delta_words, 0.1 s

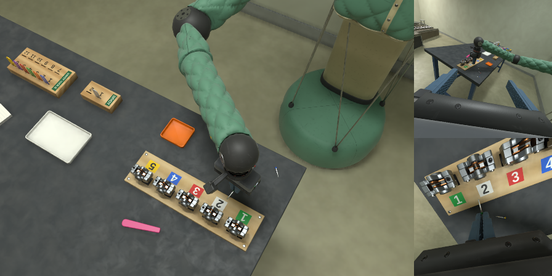R 41 990 373, 0 100 0, -78 0 63, 4. L 557 739 388, -98 20 8, 7 -5 100, 110. Camera 1056, -3 88 47, 100 4 0

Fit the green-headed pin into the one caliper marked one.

R right 23 up 7 near 30 tipnear 1 ccw 6 tipleft 1 close 4 L away 1 tipaway 0
